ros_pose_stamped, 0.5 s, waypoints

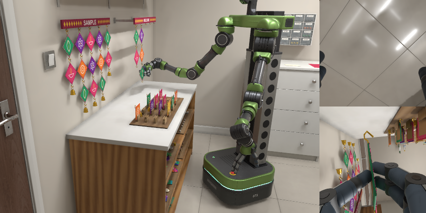R 638 -521 935, 55 80 -24, -82 57 0, 0, tips 0 -9 144, 12 6 146, -12 6 146. L 442 593 634, 0 0 -100, -100 0 0, 126, tips 0 75 145, 12 -74 147, -12 -74 147. Base. Camera 1370 1629 1423, -36 -88 -32, -93 37 1
right_pose: {position: {x: 0.6383, y: -0.5210, z: 0.9351}, orientation: {x: -0.366, y: 0.698, z: 0.287, w: 0.544}}
right_gripper: {position: 0.0000}
right_thumb: {thumb_x: 0.0000, thumb_y: -0.0086, thumb_z: 0.1440}
right_index: {index_x: 0.0115, index_y: 0.0062, index_z: 0.1460}
right_middle: {middle_x: -0.0115, middle_y: 0.0056, middle_z: 0.1461}
left_pose: {position: {x: 0.4417, y: 0.5929, z: 0.6337}, orientation: {x: 0.707, y: -0.707, z: 0.000, w: 0.001}}
left_gripper: {position: 0.1261}
left_thumb: {thumb_x: 0.0000, thumb_y: 0.0752, thumb_z: 0.1454}
left_index: {index_x: 0.0115, index_y: -0.0741, index_z: 0.1465}
left_middle: {middle_x: -0.0115, middle_y: -0.0741, middle_z: 0.1465}
base: {forward: 0.0000, left: 0.0000, turn_left: 0.000}

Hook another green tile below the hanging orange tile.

right_pose: {position: {x: 0.6393, y: -0.5218, z: 0.9341}, orientation: {x: -0.366, y: 0.699, z: 0.286, w: 0.544}}
right_thumb: {thumb_x: 0.0000, thumb_y: -0.0036, thumb_z: 0.1420}
right_index: {index_x: 0.0115, index_y: 0.0012, index_z: 0.1440}
right_middle: {middle_x: -0.0115, middle_y: 0.0006, middle_z: 0.1441}
left_pose: {position: {x: 0.4417, y: 0.5934, z: 0.6332}, orientation: {x: 0.707, y: -0.707, z: 0.000, w: 0.001}}
base: {forward: 0.0002, left: 0.0000, turn_left: 0.000}
